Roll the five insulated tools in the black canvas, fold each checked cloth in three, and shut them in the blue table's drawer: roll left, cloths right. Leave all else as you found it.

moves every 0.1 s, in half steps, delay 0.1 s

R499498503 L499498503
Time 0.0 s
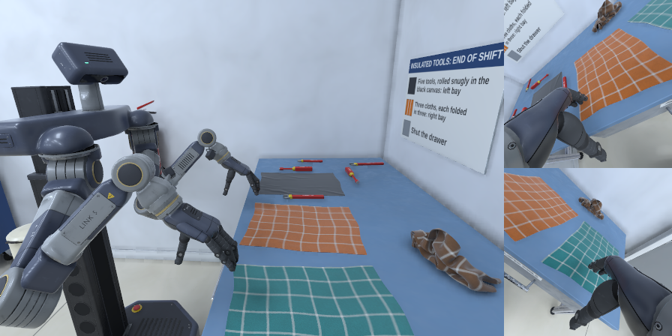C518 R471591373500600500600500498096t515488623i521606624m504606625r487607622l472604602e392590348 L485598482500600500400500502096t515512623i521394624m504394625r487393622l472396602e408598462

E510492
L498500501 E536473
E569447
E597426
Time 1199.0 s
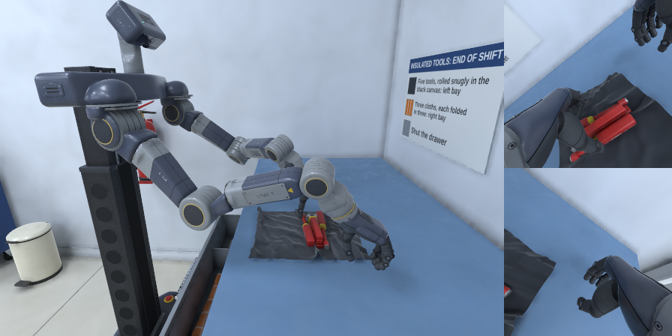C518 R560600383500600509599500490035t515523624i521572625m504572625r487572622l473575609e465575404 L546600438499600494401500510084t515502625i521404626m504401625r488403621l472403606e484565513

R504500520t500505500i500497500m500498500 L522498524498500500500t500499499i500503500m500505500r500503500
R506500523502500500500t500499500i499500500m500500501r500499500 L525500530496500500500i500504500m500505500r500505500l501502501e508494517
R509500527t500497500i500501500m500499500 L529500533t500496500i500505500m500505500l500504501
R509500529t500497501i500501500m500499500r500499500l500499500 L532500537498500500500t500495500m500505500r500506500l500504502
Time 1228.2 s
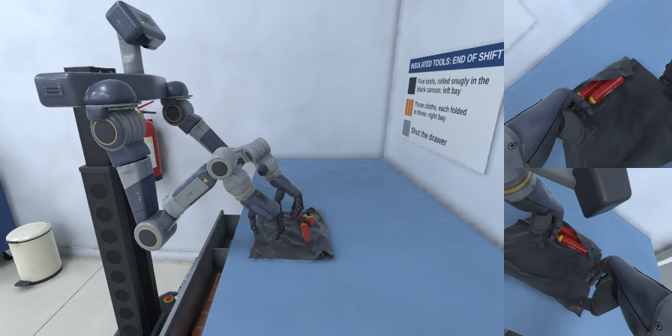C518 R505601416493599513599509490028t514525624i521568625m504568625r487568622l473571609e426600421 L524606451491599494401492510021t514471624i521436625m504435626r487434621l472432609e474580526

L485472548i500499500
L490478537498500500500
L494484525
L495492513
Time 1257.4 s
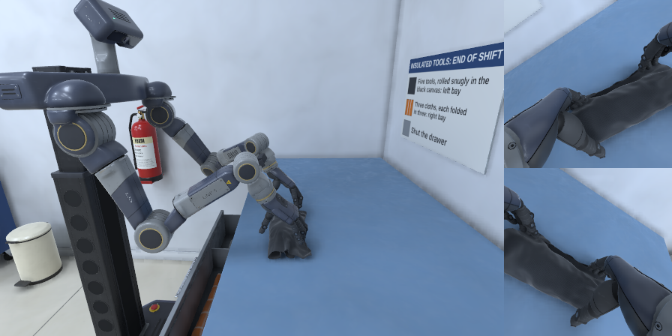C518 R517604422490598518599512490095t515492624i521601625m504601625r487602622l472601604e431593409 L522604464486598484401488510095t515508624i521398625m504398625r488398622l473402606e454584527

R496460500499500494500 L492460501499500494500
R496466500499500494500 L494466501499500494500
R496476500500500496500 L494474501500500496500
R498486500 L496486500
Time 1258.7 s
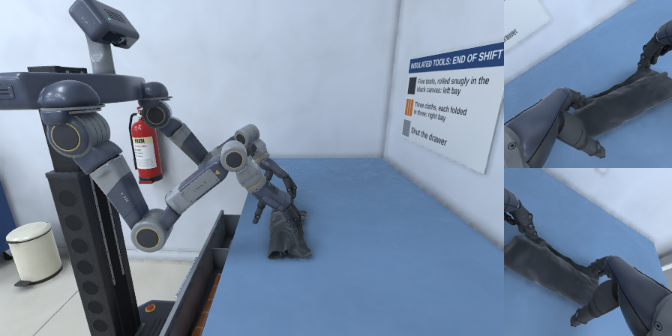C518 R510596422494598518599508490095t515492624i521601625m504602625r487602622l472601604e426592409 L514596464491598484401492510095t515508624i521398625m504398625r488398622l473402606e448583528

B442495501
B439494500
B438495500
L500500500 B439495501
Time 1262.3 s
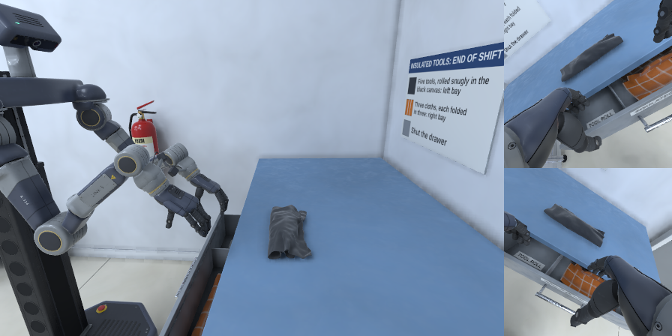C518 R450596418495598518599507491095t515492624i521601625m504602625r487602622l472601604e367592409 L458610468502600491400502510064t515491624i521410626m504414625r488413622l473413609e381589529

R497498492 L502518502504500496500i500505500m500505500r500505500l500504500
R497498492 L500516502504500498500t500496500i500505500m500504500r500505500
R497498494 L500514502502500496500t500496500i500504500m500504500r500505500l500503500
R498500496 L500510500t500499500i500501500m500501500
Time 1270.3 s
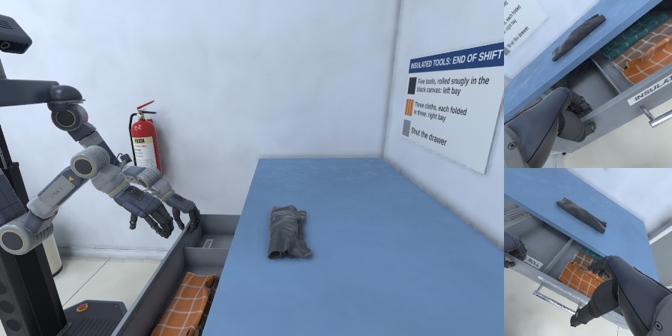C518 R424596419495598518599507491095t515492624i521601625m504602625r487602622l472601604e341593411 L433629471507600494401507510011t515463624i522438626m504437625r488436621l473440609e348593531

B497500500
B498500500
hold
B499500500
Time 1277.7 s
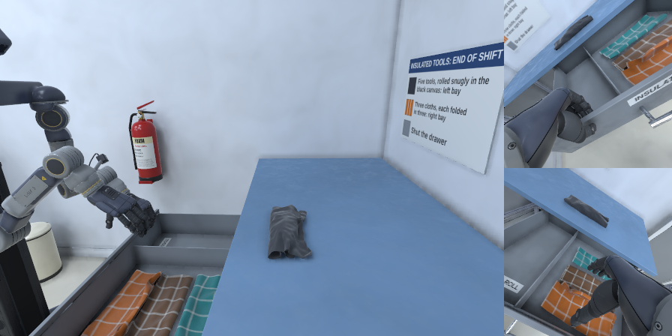C518 R406596421495598518599507491095t515492624i521601625m504602625r487602622l472601604e323593413 L389629476506600494401507510018t514467624i521435626m504434625r488434621l473437609e297601524

Lm500501500r500501500
Lt501504500i500498500m500498500r500497500l500497500
L500496500m500498500
L500492500t500503500i500497500m500498500r500497500l500497500
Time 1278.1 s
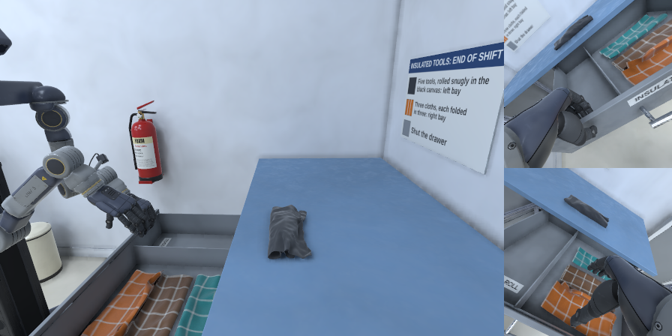C518 R406596421495598518599507491095t515492624i521601625m504602625r487602622l472601604e323593413 L389629476506600494401507510023t515472625i521434626m504433625r488434621l473431609e297601524

L500480500t500503500m500498500r500498500
L500468500t500503500i500497500m500497500r500497500l500497500
L500462500t500503500i500497500m500497500r500497500l500497500
L500460502t500503500i500497500m500497500r500497500l500497500
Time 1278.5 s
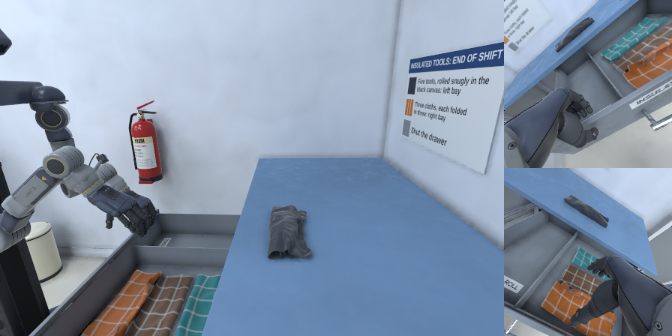C518 R406596421495598518599507491095t515492624i521601625m504602625r487602622l472601604e323593413 L390625476507600494401507510031t515476624i521431626m504430625r488430621l473428609e300601525

L502462502500500502500t500504500i500496500m500496500r500496500l500496500e544494524
L506466501m500497500e549492526
L510468503498500502500t500505500i500495500m500496500r500495500l500496500
L510468503t500503500i500497500r500497500
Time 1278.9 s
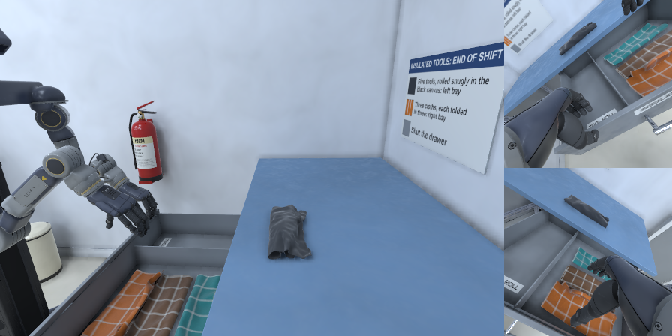C518 R406596421495598518599507491095t515492624i521601625m504602625r487602622l472601604e323593413 L391617476506600495401506509039t515480624i521426626m504426626r488425621l473423609e308600530

L514470505500500502500t500505500i500495500m500495500r500495500l500495500
L517470506500500504500t500503500i500498500m500497500r500498500l500497500
L519470508t500506500i500495500m500495500r500495500l500495500
L523472508t500503500i500497500m500497500r500497500l499498500
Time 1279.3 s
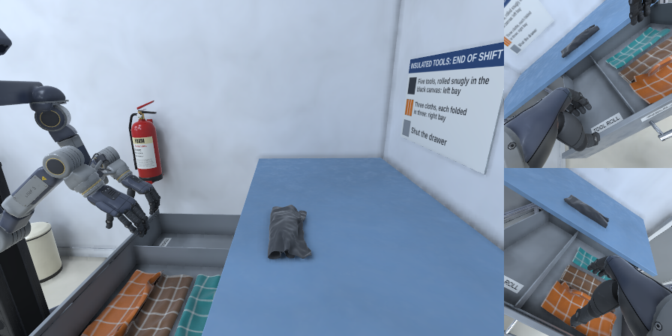C518 R406596421495598518599507491095t515492624i521601625m504602625r487602622l472601604e323593413 L394610477504600494401504510049t515485624i521421626m504421626r488420621l473418609e318597533

L525472510500500502500t500506500i499494500m500494500r500494500l500497500
L527470510t500503500i499497500m500497500r500497500l500497500
L531472509498502502500t501506500i500494500m500494500r500494500l500495500
L533474511i500496500m500497500r500496500l500496500
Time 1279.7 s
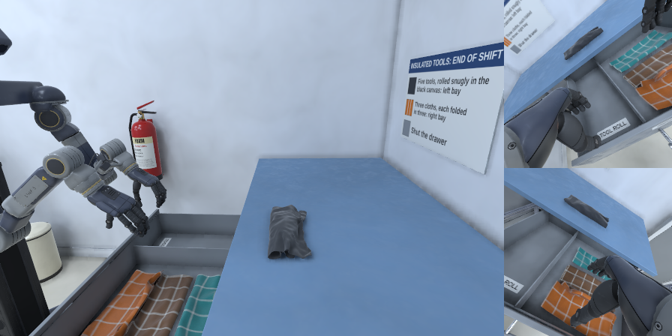C518 R406596421495598518599507491095t515492624i521601625m504602625r487602622l472601604e323593413 L400604479502600494400503510060t514491625i521415626m504415626r487415621l473414609e327594535

L535474513500500502500t500506500i500494500m500494500r500494500l500495499
L535474513500500502500
L533478513t500505500i500496500m500495500r500496500l500496498
L527482510500500502500t500504500i500497500m500496500r500497500l500497499e529478509
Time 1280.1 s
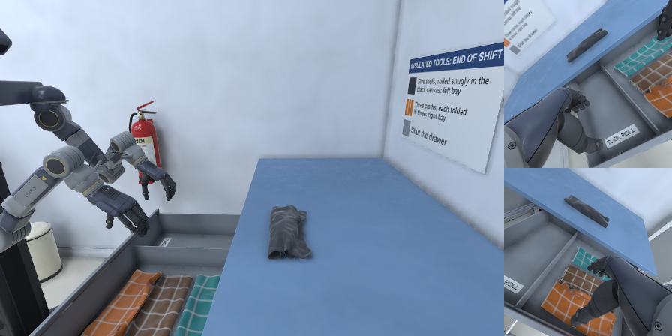C518 R406596421495598518599507491095t515492624i521601625m504602625r487602622l472601604e323593413 L408599481500600494401501510073t515497625i521409626m504409626r487409621l473408608e336589536

L519486506e523482508
L515490507e514490505
Lr500499500
hold
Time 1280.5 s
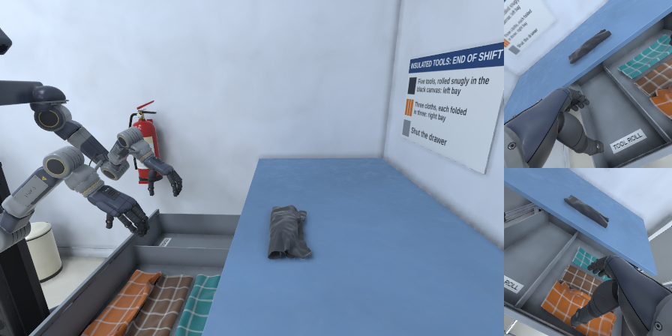C518 R406596421495598518599507491095t515492624i521601625m504602625r487602622l472601604e323593413 L413596483499600494401500510080t515501625i521406626m504405626r487406621l473405607e341585538

hold
B502500500
B508500500
B517499500
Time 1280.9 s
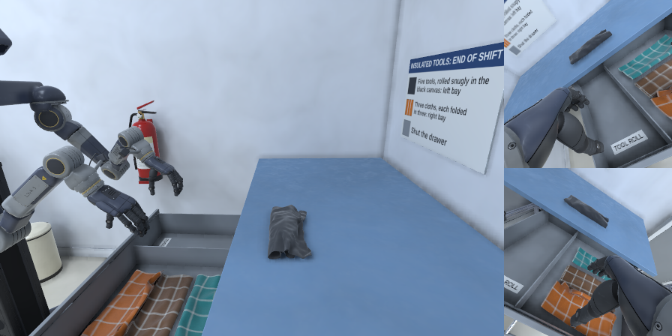C518 R407596421495598518599507491095t515492624i521601625m504602625r487602622l472601604e323593413 L414595483499600494401500510080t515501625i521406626m504405626r487405622l473405607e341585538

B527499500
B536499500
B542499500
B547499500
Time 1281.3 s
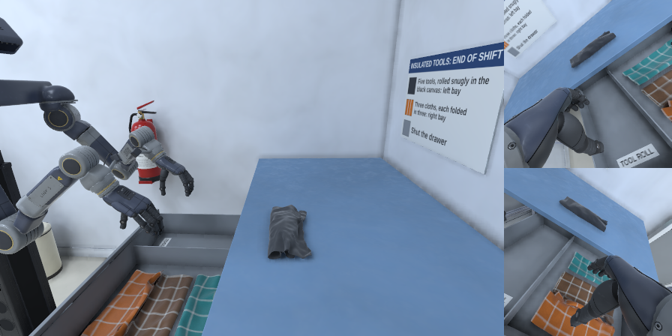C518 R420596419495598518599507491095t515492624i521601625m504602625r487602622l472601604e334592411 L427596481499600494401500510080t515501625i521406626m504405626r487405622l473405607e352585536

B551499500
B553498499
B554498499
B553499500
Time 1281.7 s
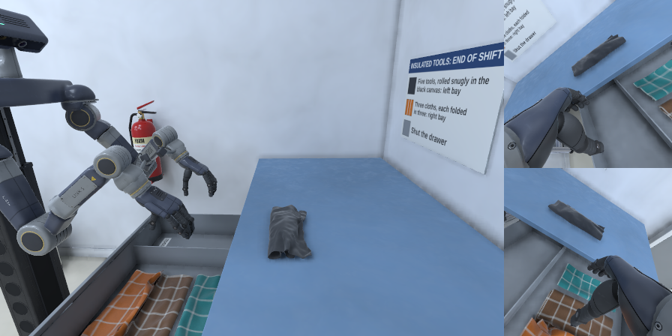C518 R442596416495598518599507491095t515492624i521601625m504602625r487602622l472601604e356593409 L449596478499600493401500511080t515501625i521406626m504405626r487405622l473405607e374585533

B551499500
B546498500
B541499500
B534499500
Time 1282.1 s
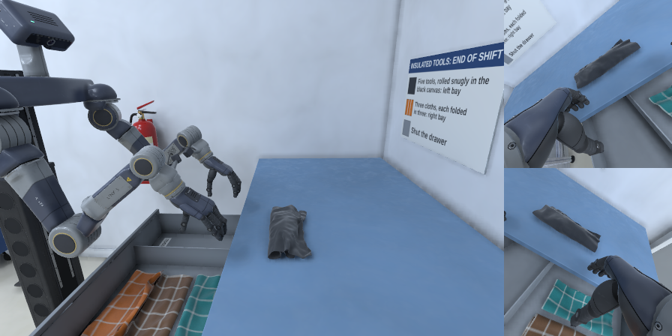C518 R464596413494598518599507491095t515492624i521601625m504602625r487602622l472601604e378593406 L471596476499600494401500510080t515501625i521406626m504405626r487405622l473405607e396585531

B526499500
B516499500
B507500500
hold
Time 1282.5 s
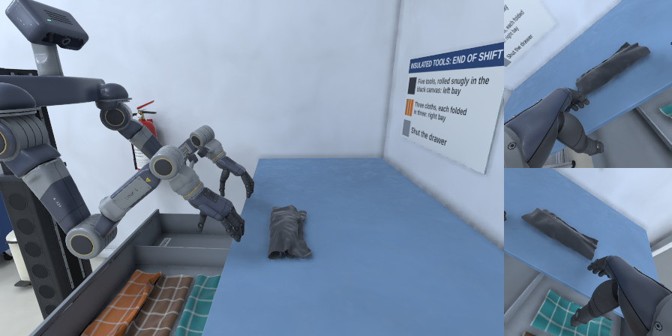C518 R474596412494598518599507491095t515492624i521601625m504602625r487602622l472601604e390593404 L481596474499600494401500511080t515501625i521406626m504405626r487405622l473405607e408585529

hold
hold
hold
hold
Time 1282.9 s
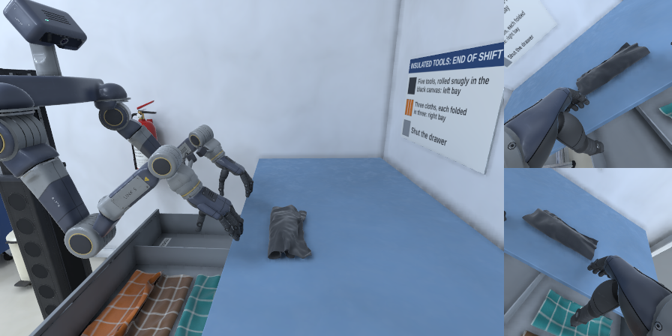C518 R473596412495598518599507491095t515492624i521601625m504602625r487602622l472601604e390593404 L480596474499600494401500510080t515501625i521406626m504405626r487405622l473405607e408585529

hold
hold
R506498501i500501500 L506498501t500501500i500499500r500499500l500499500
R518500502498500498500t500499500m500501500r500501500l500501499 L518500500t500502500i500497500m500498500r500498500l500498499
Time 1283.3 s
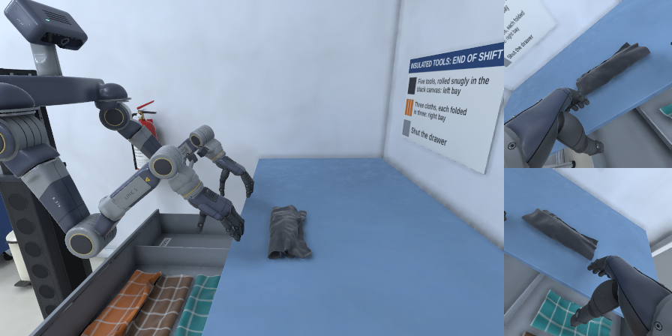C518 R474596412495598518599507491095t515492624i521602625m504602625r487602622l472601604e390593404 L481596474499600494401500510080t515501625i521406626m504405626r487405622l473405607e408585529

R532500503 L532500499
R544500502496500498500i500501500m500502500r500502500l500502499 L542498500t500503500i500497500m500496500r500496500l499496498
R553498503496500496500m500501500 L552498501r500497500
R559498504496500496500t500499500i500501500m500501500 L558498500t500504500i500496500m500496500r500496500l499495498
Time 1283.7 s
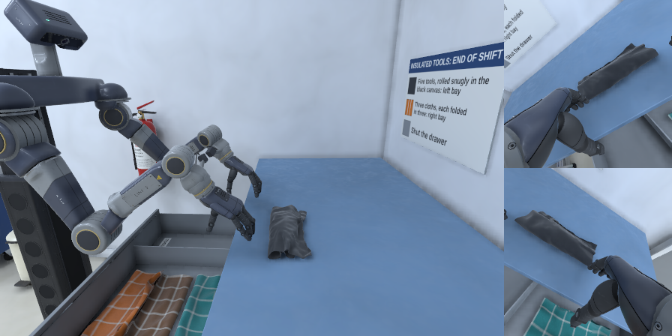C518 R482596412495599515599506491096t515491624i521603625m504603625r487604622l473601604e395590404 L489596474499600494401500511087t515504625i521402626m503402626r487402622l473404607e412582528

R558498502496500496500m500501500r500501500 L558498502
R557498503494500497500t501498499i500501499m500502500r500501500l500501499 L558498500t500504499i500497499m501496499r500496500l499495497
R555498503493502495500r500501500 L554500499
R552498501495502494500i500503499m500502500r500502500l500502499 L552500499t501504499i500496499m500496500r500496500l500496498
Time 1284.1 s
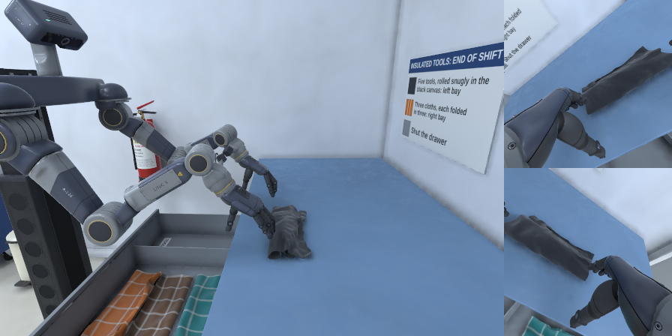C518 R496596413497599511599504490096t515490623i521602625m504605625r487605622l473602604e403584405 L503596474499600494401499511095t515508624i521400626m504398625r487397622l472401605e419576526

R550500499495500494500t500499500l499503498 L550498501
R548500499494500497500t500499500l499503498 L548500501i500494498m500497500r500498500l499495497e527468489
R546506500496500496500 L546506498t500501500m500499500r500499500
R542512498l500500501 L544512498498498498500
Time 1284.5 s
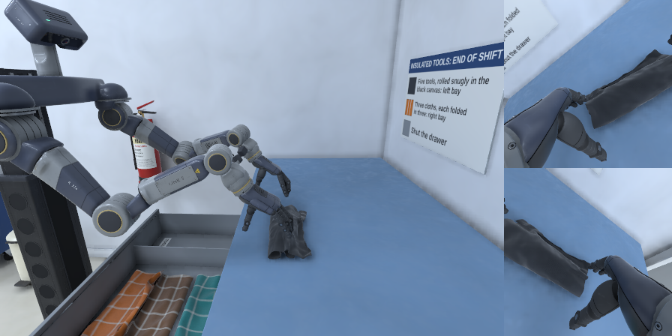C518 R507596413500600508599501490096t515488623i521605624m504606625r487607622l472604602e410578405 L514597474499600494401499511096t515512623i521396625m504394625r487394622l472397603e426570523

R536524497l500499501 L536522497l500498499
R528530497l500500501 L528530497500500498500
R518526498 L518526498
R510516497 L510516499
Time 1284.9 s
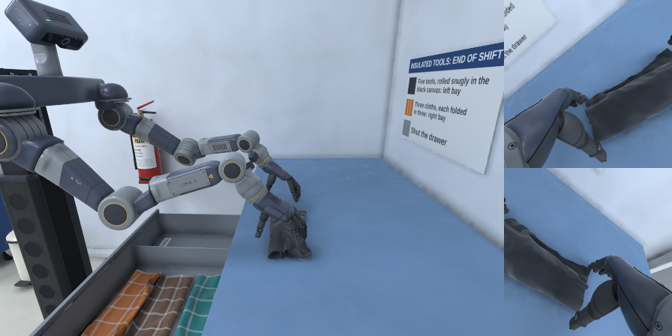C518 R515602412500600507600500490096t515488623i521605624m504606625r487607622l472603603e414574405 L522602474499600493401499510096t515512623i521396625m504394625r487393622l472396602e429566519

R504506498
L498502500
hold
hold
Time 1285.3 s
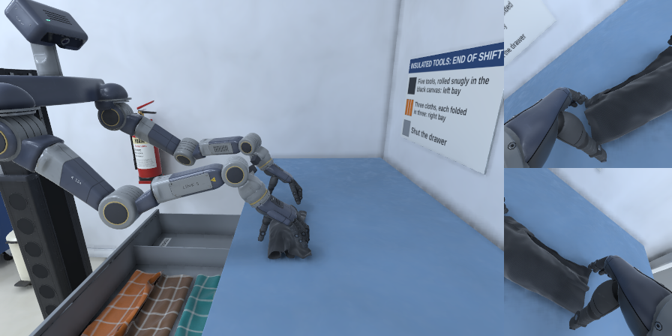C518 R517604412501600507600500490096t515488623i521605624m504606625r487607622l472603603e414573405 L523604474499600493401500510096t515512623i521396625m504394625r487393622l472396602e429566518

R498502500 L498500500
R498504502 L498504500
R496508502498500500500 L498508498
R496512500 L498512498
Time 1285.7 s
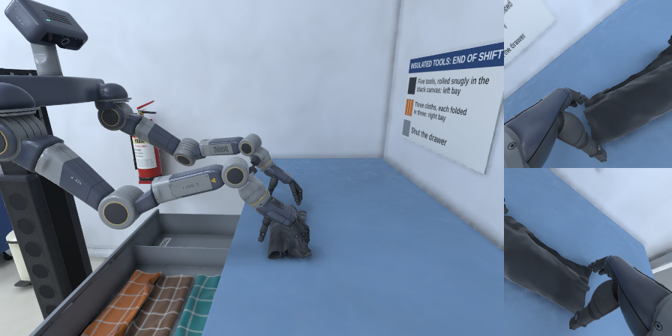C518 R517605412501600507599500490096t515488623i521605624m504606625r487607622l472603603e414573405 L523605474499600493401500510096t515512623i521396625m504394625r487393622l472396602e429566518

R498516500 L498516500
R498518500 L498518500
R498520502 L498520498
R496520502 L498520498
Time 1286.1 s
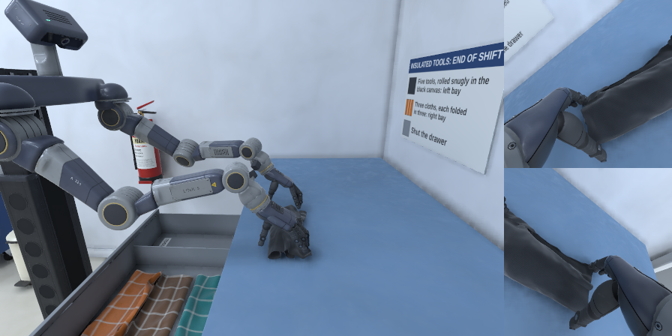C518 R517609412501600507599500490096t515488623i521605624m504606625r487607622l472603603e414574405 L524609473499600493401500510096t515512623i521396625m504394625r487393622l472396602e429567517

R496518500 L498516498
R498514500 L496512498
R498508500 L496510498
R498504500 L498506500
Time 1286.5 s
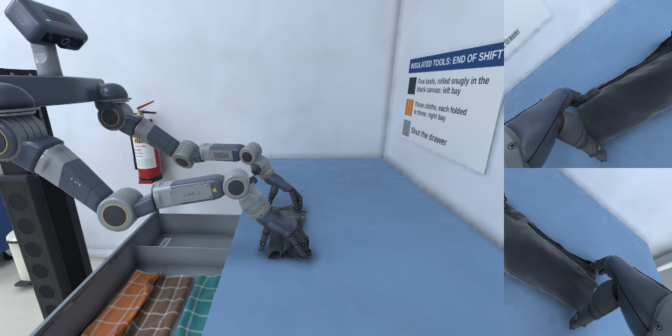C518 R517613413501600507599500490096t515488623i521605624m504606625r487607622l472603603e413575406 L523613473499600493401500510096t515512623i521396625m504394625r487393622l472396602e428568517

hold
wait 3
Rt500502501i500498501m500497500r500497500l499500500 Lt500497501i500501500m500503500r500503500l500502501
Lt500494502i500502501m500501500r500507500l500505503
Rt500504501i500497501m500497500l500498501 Lt500497501m500502500r500502500l500501501
